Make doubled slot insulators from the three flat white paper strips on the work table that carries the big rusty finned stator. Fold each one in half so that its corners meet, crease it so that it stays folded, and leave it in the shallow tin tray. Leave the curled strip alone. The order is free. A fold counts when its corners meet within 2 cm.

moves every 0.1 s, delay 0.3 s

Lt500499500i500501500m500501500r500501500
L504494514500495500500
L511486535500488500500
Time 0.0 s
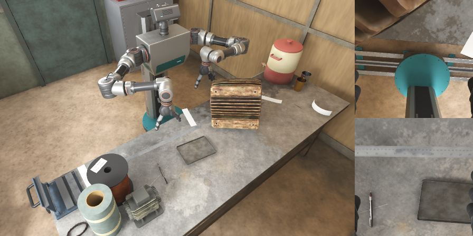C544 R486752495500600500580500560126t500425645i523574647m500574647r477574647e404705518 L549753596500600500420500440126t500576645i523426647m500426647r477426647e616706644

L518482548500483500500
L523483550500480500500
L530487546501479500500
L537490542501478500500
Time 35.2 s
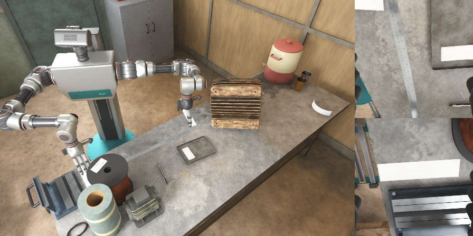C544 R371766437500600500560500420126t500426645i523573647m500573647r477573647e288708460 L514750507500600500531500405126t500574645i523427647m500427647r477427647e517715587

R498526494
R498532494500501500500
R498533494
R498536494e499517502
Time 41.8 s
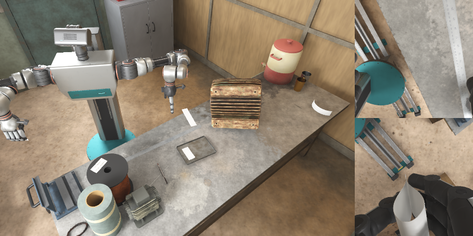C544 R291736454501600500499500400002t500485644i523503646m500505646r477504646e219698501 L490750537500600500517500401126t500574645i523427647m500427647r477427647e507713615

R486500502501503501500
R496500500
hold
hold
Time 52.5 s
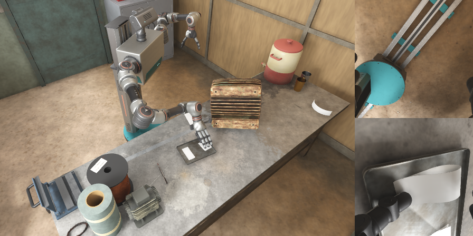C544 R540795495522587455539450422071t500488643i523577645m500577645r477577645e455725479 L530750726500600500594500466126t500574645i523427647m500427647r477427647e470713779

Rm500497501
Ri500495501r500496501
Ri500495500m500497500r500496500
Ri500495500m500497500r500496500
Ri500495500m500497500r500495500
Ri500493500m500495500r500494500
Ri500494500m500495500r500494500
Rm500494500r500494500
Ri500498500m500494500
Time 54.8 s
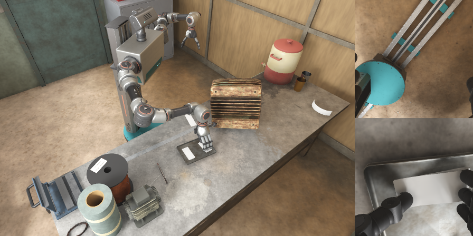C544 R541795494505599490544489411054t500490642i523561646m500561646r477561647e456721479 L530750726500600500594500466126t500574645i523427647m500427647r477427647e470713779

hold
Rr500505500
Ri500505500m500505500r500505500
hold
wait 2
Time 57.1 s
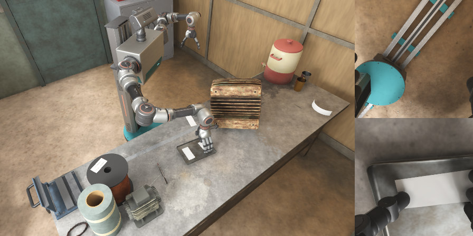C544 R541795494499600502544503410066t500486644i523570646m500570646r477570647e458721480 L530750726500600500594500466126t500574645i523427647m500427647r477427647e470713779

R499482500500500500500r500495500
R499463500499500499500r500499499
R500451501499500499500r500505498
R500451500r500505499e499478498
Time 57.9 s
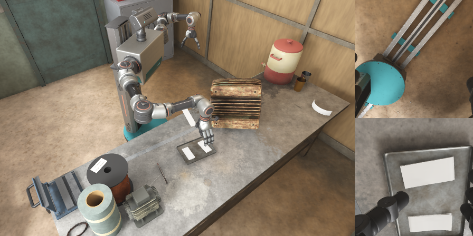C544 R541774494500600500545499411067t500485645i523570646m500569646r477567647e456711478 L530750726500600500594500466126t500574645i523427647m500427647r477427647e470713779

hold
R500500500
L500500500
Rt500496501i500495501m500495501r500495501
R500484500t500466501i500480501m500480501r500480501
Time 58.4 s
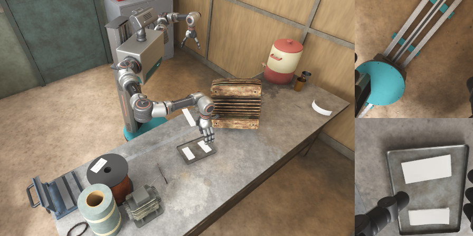C544 R541774494500600500545500411066t500485644i523570646m500569646r477569647e456711478 L530750726500600500594500466126t500574645i523427647m500427647r477427647e470714779

R500459500500501500500t500461500i500485500m500485500r500486500
R500443500t500461499i500494499m500495499r500495499
R500439501500501500500t500470498i500508499m500508499r500508499
R500439500t500478499i500514500m500514500r500514500e502473503
R500440500500501500500t500483500i500516500m500514500r500512500e505470505
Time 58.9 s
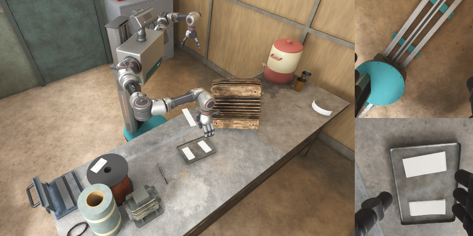C544 R541759493500600500544500410083t500453646i523554647m500554647r477554647e456706478 L530750726500600500594500466126t500574645i523427647m500427647r477427647e470714779

R500440500t500489500m500511500r500510500
R499441501500501501500r500506500e506468509
R498446507500501501500t500495499e504464510
R497454514r500501500e501462511
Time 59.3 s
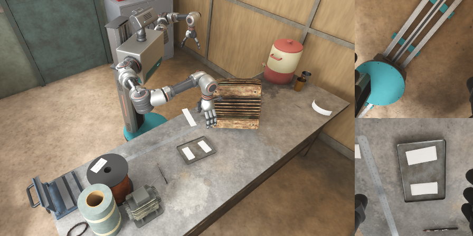C544 R541733493501600500543500410123t500430646i523572647m500571647r477570647e458694480 L530750726500600500594500466126t500574645i523427647m500427647r477427647e470714779

R494465524500501500500e498463511
R491476534500502500500e496471509
R489486545e498481507
R487494553500501500500
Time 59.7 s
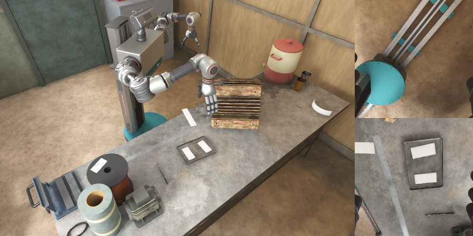C544 R539712500500600500541500409126t500426645i523573647m500573647r477573647e458678484 L530750726500600500594500466126t500574645i523427647m500427647r477427647e470714779

R485499557
R485500558501501501500
R485501558501501501500
R486502558501501500500e510486513
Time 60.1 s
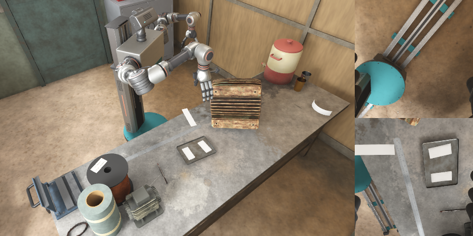C544 R534708522501600499540499408126t500425645i523573647m500573647r477573647e458671487 L530750726500600500594500466126t500574645i523427647m500427647r477427647e470714779

R487507553501501500500e511488513
R489515545e513494511
R492526534501501500500
R494538524
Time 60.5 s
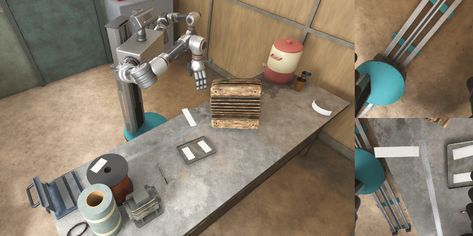C544 R527710546500600499538499408126t500425645i523573647m500573647r477573647e462666492 L530750726500600500594500466126t500574645i523427647m500427647r477427647e470714779

R497548514502501500500e512523495
R499555505e511531491
R500559500501501500500e510531492
R500560500500501500500
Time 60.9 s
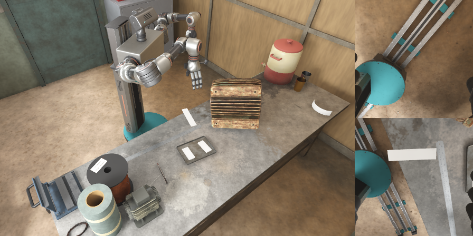C544 R524725558500600499537499407126t500425645i523573647m500573647r477573647e468670493 L530750726500600500594500466126t500574645i523427647m500427647r477427647e470714779

R500557501500501500500
R500553501501501499500
R500544500501501499500
R499532499
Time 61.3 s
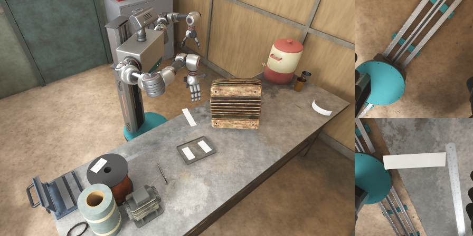C544 R524751558499600499535500406126t500425645i523573647m500573647r477573647e473683491 L530750726500600500594500466126t500574645i523427647m500427647r477427647e470714779

R500519500
R500508500
hold
hold
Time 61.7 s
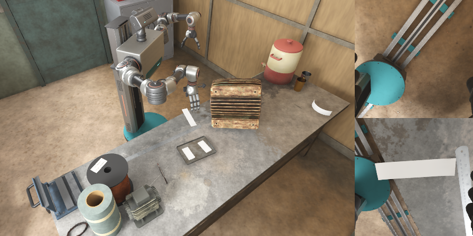C544 R524766558500600500535500406126t500425645i523573647m500573647r477573647e474692490 L530750726500600500594500466126t500574645i523427647m500427647r477427647e470714779

R500502500
R498513500
R496526499500501500500e502510500
R495532499e502514499
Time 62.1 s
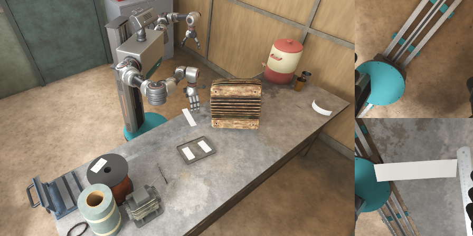C544 R524766558500600500535500406126t500425645i523573647m500573647r477573647e474693489 L530750726500600500594500466126t500574645i523427647m500427647r477427647e470714779

R495532499
R495535499
R496538499
R498532500
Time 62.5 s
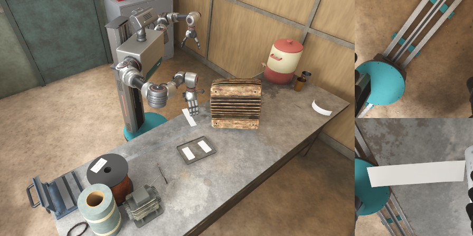C544 R522779558500600500534500406126t500425645i523573647m500573647r477573647e475699489 L530750726500600500594500466126t500574645i523427647m500427647r477427647e470713779

R500523500
R500516500
R500512500
R500508500
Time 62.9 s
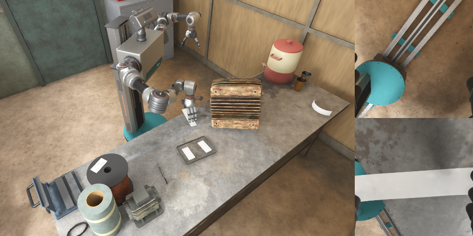C544 R521793557500600500534500406126t500425645i523573647m500573647r477573647e476708489 L530750726500600500594500466126t500574645i523427647m500427647r477427647e470714779

R500506500
hold
R500503499
R503502496
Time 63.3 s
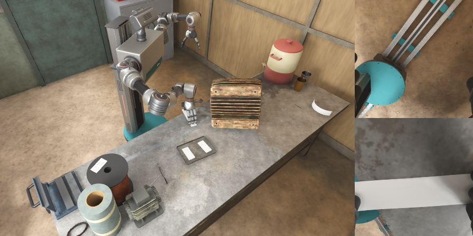C544 R521797557500600500534500406126t500425645i523573647m500573647r477573647e477711489 L530750726500600500594500466126t500574645i523427647m500427647r477427647e470714779

R505502492
R507502490500500500500e499496499
R506501491
R504501494
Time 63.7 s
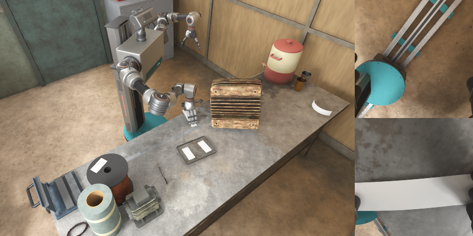C544 R523797556501600499534499406126t500425645i523573647m500573647r477573647e476711489 L530750726500600500594500466126t500574645i523427647m500427647r477427647e470714779

Rt500503502
R501502498t500504502
hold
Rt500505502
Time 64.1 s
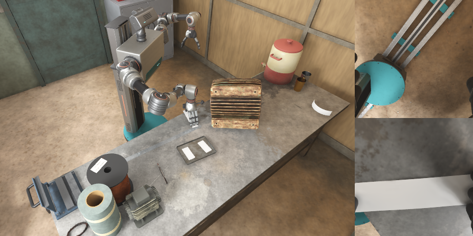C544 R524797554501600499534499406126t500423644i523573647m500572647r477573647e476709489 L530750726500600500594500466126t500574645i523427647m500427647r477427647e470714779

hold
Rt500506503
Rm500501499
Rt500508502i500496500m500496500r500496500
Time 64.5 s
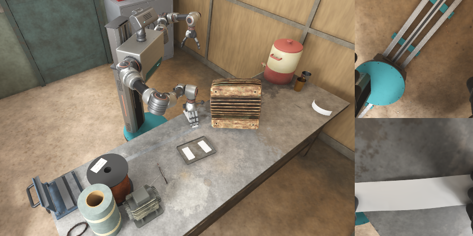C544 R524797554501600500534499406126t500423644i523573647m500572647r477573647e476709489 L530750726500600500594500466126t500574645i523427647m500427647r477427647e470714779

R501503499t500512501i500490500m500491500r500490500
Rt500513500i500488500m500488500r500488500
Rt500513500i500488500m500488500r500488500
Rt500511500i500488500m500488500r500488500
Rt500511501i500488500m500487500r500487500
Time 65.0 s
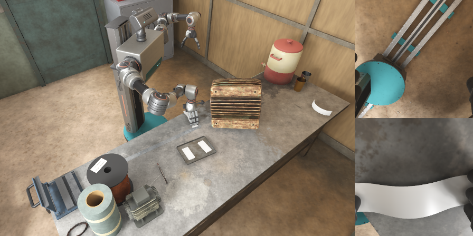C544 R524797553501600500534500406119t500429644i523565647m500566646r477566646e476709489 L530750726500600500594500466126t500574645i523427647m500427647r477427647e470714779

R499504500t500510501i500487500m500487500r500487500
Rt500510501i500487500m500486500r500487500
R499503499t500511501i500487501m500486501r500486501
R500502499t500512501i500487501m500486501r500486501
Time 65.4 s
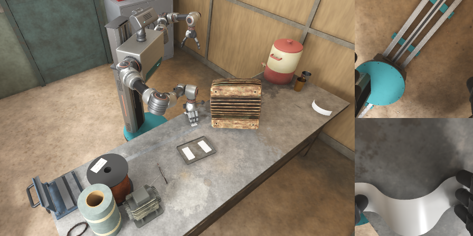C544 R524797553501600499534499406100t500436644i523553646m500554646r477554646e476709489 L530750726500600500594500466126t500574645i523427647m500427647r477427647e470714779

R500501500t500512500i500487500m500487500r500487500
R499500501t500512500i500488500m500488500r500488500
R499499500t500511500i500488500m500488500r500488500
R500497500t500511500i500488500m500488500r500488500
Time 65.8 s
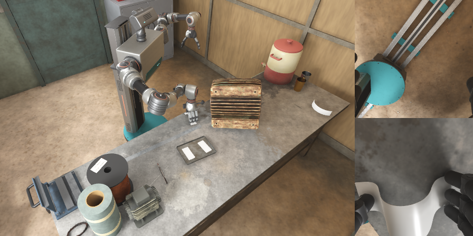C544 R524796553501600499534499406078t500446645i523540647m500541647r477541647e476709489 L530750726500600500594500466126t500574645i523427647m500427647r477427647e470714779

R500496500t500511500i500488500m500488500r500488500
R500495500t500511500i500487500m500488500r500488500
R500495500t500512500i500488500m500488500r500488500
R500496500t500512500i500487500m500488500r500488500
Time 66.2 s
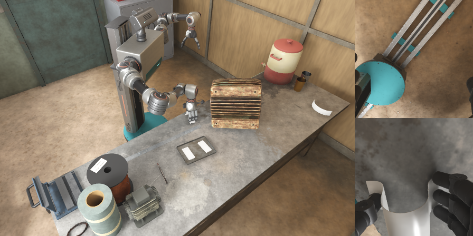C544 R524795553501600499534499406052t500457645i523527647m500527647r477527647e476709489 L530750726500600500594500466126t500574645i523427647m500427647r477427647e470714779

R500496500t500512500i500494500m500495500r500493500
R500495500t500512500i500494500m500495500r500495500
R500495500t500512500m500496500r500496500
R500495500t500512500
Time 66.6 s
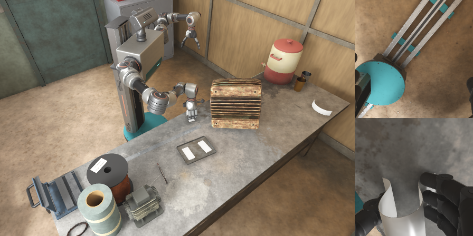C544 R524793553501600499534499406028t500469645i523513647m500514647r477515647e475707488 L530750726500600500594500466126t500574645i523427647m500427647r477427647e470714779

R500494500t500512500
R500493500t500509497i500492498m500494498r500493498
R500490500t500520490i500485494m500486495r500486495
R500486500t500525486i500481492m500482493r500482493
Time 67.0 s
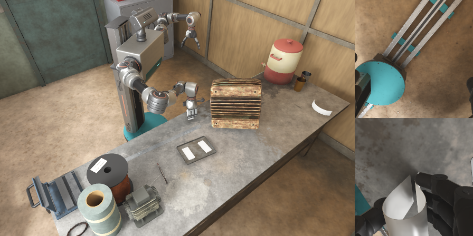C544 R524791553501600499534499406012t500482645i523511647m500511647r477511647e475706488 L530750726500600500594500466126t500574645i523427647m500427647r477427647e470714779

R500481500t500517491i500488495m500488495r500488495
R500475500t500512494i500494498m500489496r500495498
R500468500t500507497i500499501m500490497r500500501e497477501
R500462500t500503499i500502502m500492498r500502502
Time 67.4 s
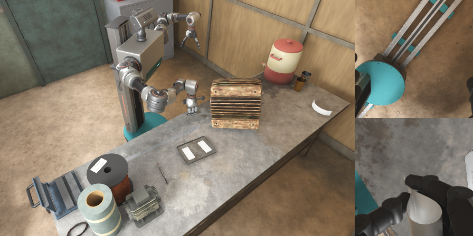C544 R524784553501600499534499406000t500491642i523496642m500507646r477498643e474703488 L530750726500600500594500466126t500574645i523427647m500427647r477427647e470714779

R497466493501500501500t500500501i500503502m500494498r500503502
R490482473505499503500t500499501i500503502m500495499
R485496456508497504500t500498501r500502501
R484502450509497503500t500498501i500501501m500496499
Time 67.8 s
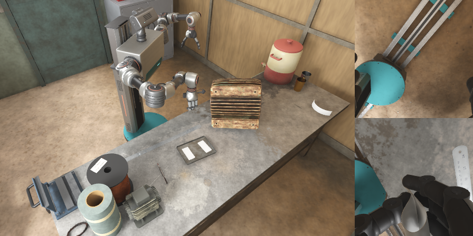C544 R524770552501600500534500406000t500490642i523498644m500507647r477500645e471694487 L530750726500600500594500466126t500574645i523427647m500427647r477427647e470714779

R487504451508497503500t500498501r500501501
R493507453508497504500e468508488
R501510453508497504500e480508493
R508513452508497504500t500499500m500499500e492508497
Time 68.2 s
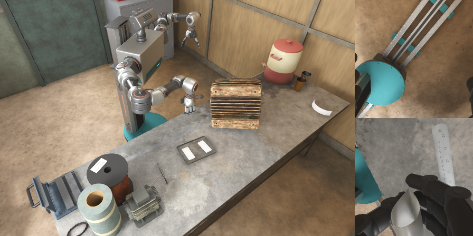C544 R517769532496599513537513408000t500487644i523501646m500505647r477503646e450698476 L530750725500600500594500466126t500574645i523427647m500427647r477427647e470714779

R512516452508497504500i500501500
R514517453508497504500
R514515457507497504500
R511512466505497503500
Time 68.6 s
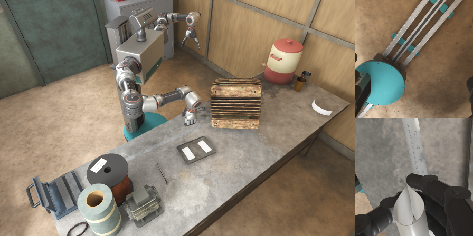C544 R520775512489596526540528413000t500486644i523501646m500504646r477503646e445702474 L530750726500600500594500466126t500574645i523427647m500427647r477427647e470714779

R507508478503498501500
R503503490
R500500498499500500500
hold
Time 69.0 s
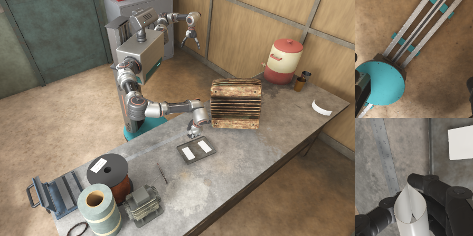C544 R524780497483593534542538417000t500485644i523502646m500504647r477503646e450706476 L530750726500600500594500466126t500574645i523427647m500427647r477427647e470714779

hold
hold
hold
R503510495504500502500
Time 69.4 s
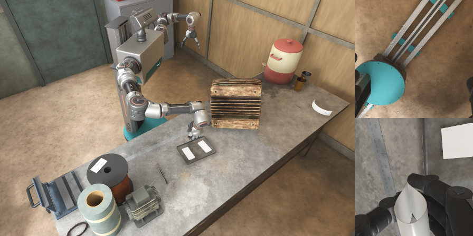C544 R524780496483593533542537417000t500485644i523502646m500504647r477503646e450706476 L530750726500600500594500466126t500574645i523427647m500427647r477427647e470714779

R505520491509500504500
R505522491509500505500
R504518493506500503500
R503513495501500500500
R502510496495500498500e500499500
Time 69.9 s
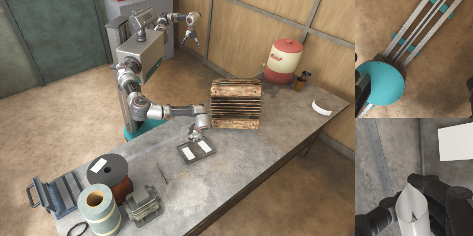C544 R525785494480589541540546421000t500485644i523502646m500504647r477503646e456710478 L530750726500600500594500466126t500574645i523427647m500427647r477427647e470714779

R502509496490500496500e493493497
R502507495487500494500
R502505495485500492500
R502504496484500492500
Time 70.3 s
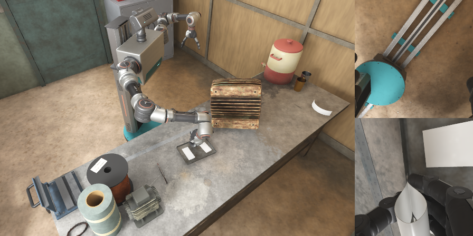C544 R527791492480590540540544420000t500485644i523502646m500504647r477503646e457711478 L530750726500600500594500466126t500574645i523427647m500427647r477427647e470714779

R502503496485500492500
R502503496485500492500
R501503496484500492500
R501502498484500492500
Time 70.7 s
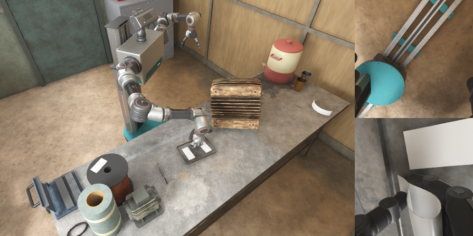C544 R528793489490598518544521413001t500485644i523502646m500504647r477503646e452709476 L530750726500600500594500466126t500574645i523427647m500427647r477427647e470714779

R501502499485500492500
R500502500488500493500
R500502501493500496500
Rt500500501
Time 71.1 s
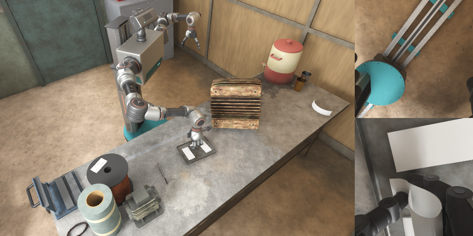C544 R529794487502600495545494411001t500485644i523502646m500504647r477503647e447708475 L530750726500600500594500466126t500574645i523427647m500427647r477427647e470714779

hold
hold
Ri500508499m500508499r500508499
Ri500509500m500509500r500509500
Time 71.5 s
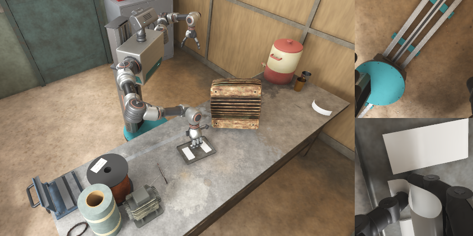C544 R529794487507599486544484412001t500486644i523503646m500504647r477504647e446709474 L530750726500600500594500466126t500574645i523427647m500427647r477427647e470714779

Ri500519505m500519505r500519505
Ri500519505m500519505r500519505
Ri500519504m500519504r500519504
Rt500499500i500520502m500520502r500520502
Ri500520501m500520501r500520501
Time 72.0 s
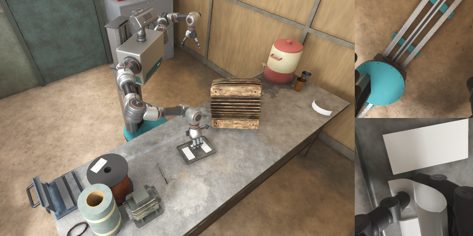C544 R529795487507599486544484412014t500486644i523516649m500517649r477517649e446709474 L530750726500600500594500466126t500574645i523427647m500427647r477427647e470714779

Ri500520500m500520500r500520500
Ri500520498m500520498r500520498
Ri500520497m500520497r500520497
Ri500520496m500520496r500520496
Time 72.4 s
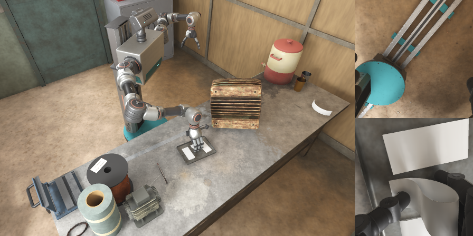C544 R529795487507599486544484412037t500486644i523539652m500541653r477540652e446709474 L530750726500600500594500466126t500574645i523427647m500427647r477427647e470714779

Ri500517496m500518495r500517496
Ri500513497m500515495r500514496
R499501500497500499500i500509498r500511497
R498502503491500496500i500507498
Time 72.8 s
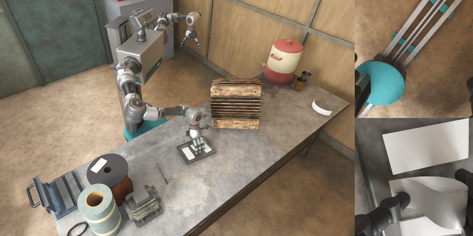C544 R529795487507599486544484412061t500487644i523562649m500565649r477564649e446709474 L530750726500600500594500466126t500574645i523427647m500427647r477427647e470714779

R498503504487500493500i500506498
R498502504486500493500i500504499e501503500
R499502502491500495500m500501500
hold
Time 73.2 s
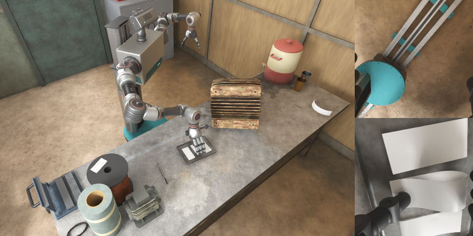C544 R528795488511597477544475414071t500488643i523574646m500576645r477577646e446710474 L530750726500600500594500466126t500574645i523427647m500427647r477427647e470714779

hold
R500500500
hold
hold
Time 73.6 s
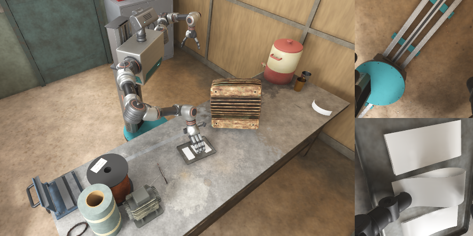C544 R528795489517593467542463417072t500488643i523578645m500577645r477577646e446710474 L530750726500600500594500466126t500574645i523427647m500427647r477427647e470714779

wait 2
R500501500499500500500
R500502500496500498500
R500504500493500496500
R500504500492500496500
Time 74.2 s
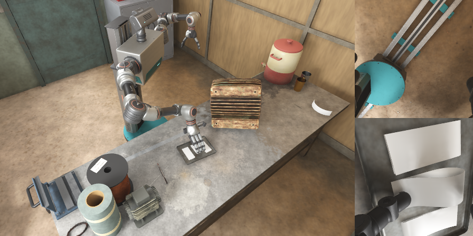C544 R528795489517593467542463417072t500487643i523577645m500577645r477577646e446710474 L530750726500600500594500466126t500574645i523427647m500427647r477427647e470714779

R500503500492500496500
R500502500495500497500
R500502500498500499500
hold
